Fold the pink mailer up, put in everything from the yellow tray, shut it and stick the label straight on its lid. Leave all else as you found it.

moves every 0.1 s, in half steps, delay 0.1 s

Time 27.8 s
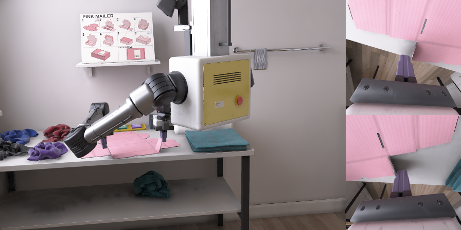C512 R483633729495600498595505532000e546577783 L418633707505600501595495532000e408602627

R459502486 L541504514e498496518
R465506486500500497500 L538512511500500503500
R468514489 L535518511
R469520491501500499500 L531522509
R472524491 L528524509
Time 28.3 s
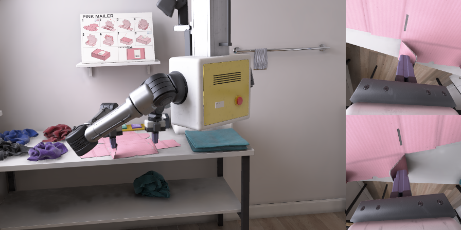C512 R474636726497600499595503532000e537579779 L427636711503600501595497532000e409603631

R473524489 L528524509
R478526491 L524526508
R482526492 L520528506
R485526495 L514526503
R489522497 L510522502
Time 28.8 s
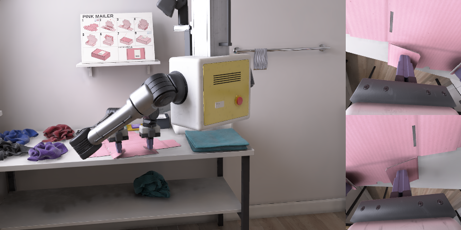C512 R468642724497600499595503532000e532583775 L433642712503600501595497532000e412607633

R494518497 L507518502
R499506499 L504506502
R500464500e496474507 L501464501
R500422500 L500422503e476460515
R505402509 L490402504e461432517
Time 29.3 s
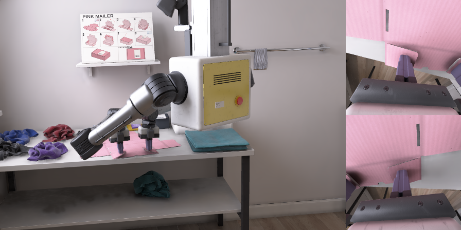C512 R468637724497600499595503532000e531579776 L434637713503600501595496532000e411605634

R514414520 L474412505e457422513
R537448542 L443446507e467440501
R562480562 L413480513499500499500e480462497
R577498576499500501500 L399498519
R574504578 L398504520
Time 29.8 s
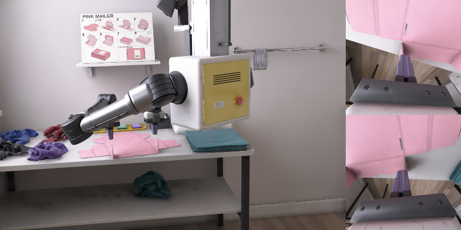C512 R479624736496600499595504532000e546571785 L417625716504600501595496532000e403591635

R572516575 L398516517501500499500
R569528572 L396528516
R570538571 L398536514
R570540574500500500500e597500510 L401540517
R569538572e592498504 L402540519
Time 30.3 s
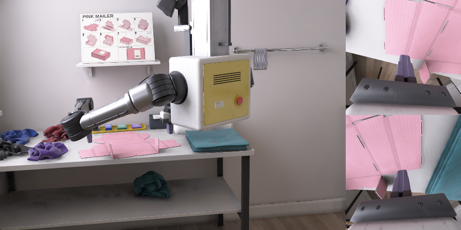C512 R497632756495600498595505532000e573572790 L391631720505600501595495532000e403589639

R565536568e585500499 L408538516
R540524542e551500498 L442524508
R514510514 L477510502
L497502500
R499500499 L500500500500500500500
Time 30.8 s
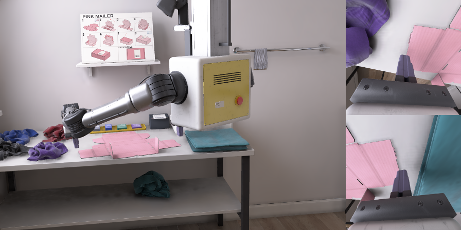C512 R506637765495600498595505532000e584572790 L378636722505600501595495532000e404588645

hold
hold
L500502500
R497516500 L500518500
R496546501 L501550501
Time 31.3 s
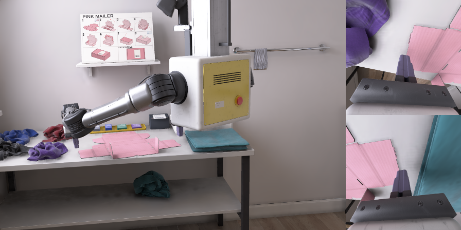C512 R506638765495600498595505532000e584572790 L378638722505600501595495532000e404589645

R497558500 L503562500
R499544499500500503500 L506544500
R494520497500500503500 L507520502501500501500
R489506497 L510506504
R487498498 L511502506
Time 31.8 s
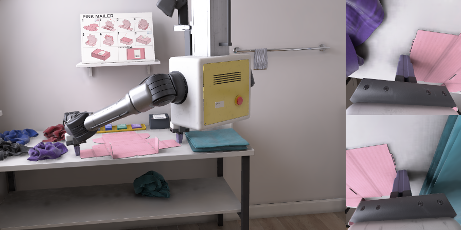C512 R505646765495600498595505532000e582577789 L379646722504600502595496532000e406593645

R492492497 L511494506
R492480497 L513482505
R489468497 L514472506
R485464495 L515468507
R482466495 L520468509
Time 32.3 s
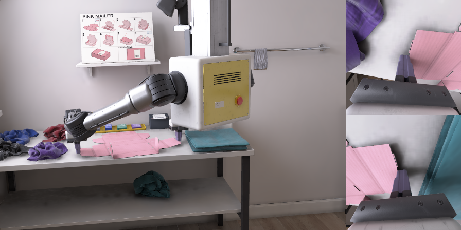C512 R504641765495600499595505532000e581575789 L380642722503600501595496532000e405591645

R479468492 L522470509
R478470491e479484504 L525474509
R490482496 L511484506
R515498505 L487498498
R521492525 L474492511
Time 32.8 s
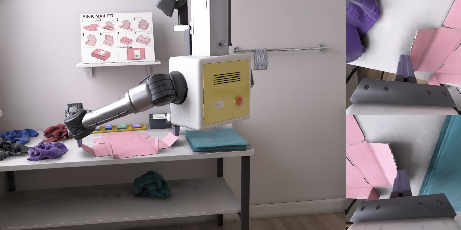C512 R502636764495600498595505532000e581572790 L381636723504600501595496532000e405589645

R497468552 L476468545
R456462570 L492460582
R422482569 L517480602e533472601
R405504557 L541506604e545480606
R400516551 L550516602
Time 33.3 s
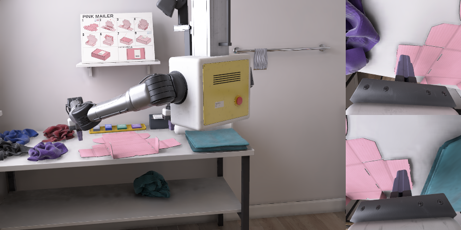C512 R490631779494600498595506532000e572570790 L382632743505600502595495532000e411583666

R423514540 L540514577
R460506522 L520504542
hold
hold
hold
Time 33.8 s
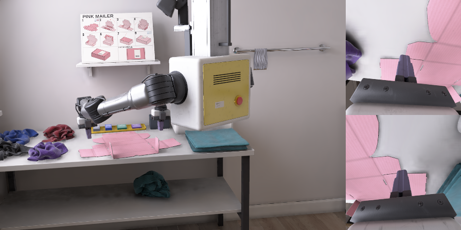C512 R480633784494600498595506532000e562571789 L387634753505600502595495532000e418581678

hold
L500500503
R500500503e496490501 L500500503
Re499490501
hold
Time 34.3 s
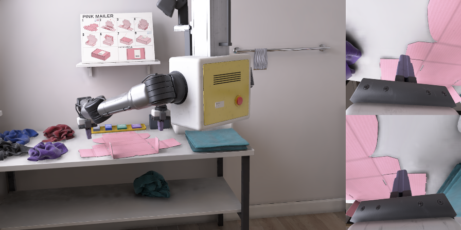C512 R480633785494600498595506532000e562570789 L387633753505600502595495532000e419581678

hold
hold
R499544499 L500544500
R497582497501500499500 L500582500499500499500
R500578494 L503578497
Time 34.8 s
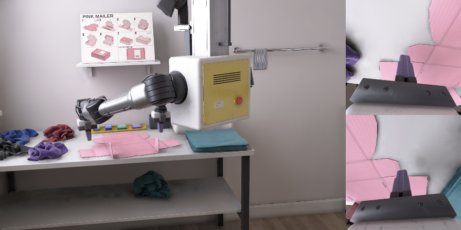C512 R479642785495600498595505532000e561575788 L387642754505600501595495532000e422584681

R499540496 L506540500
R492514500500500500500 L504512504
R487502498 L508504506
R487496498 L510498507
R493486498 L510488504
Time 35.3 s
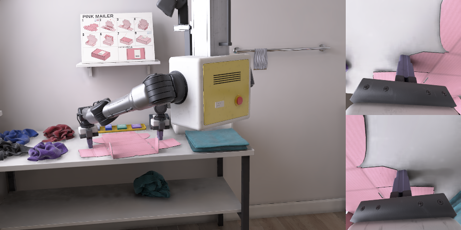C512 R478646784496600499595504532000e559577787 L388646753504600501594495532000e424585682

R492474497 L513476505501502499500
R487466495 L514468506
R483466494 L515466507
R482466492 L520468509
R480470491 L522472509
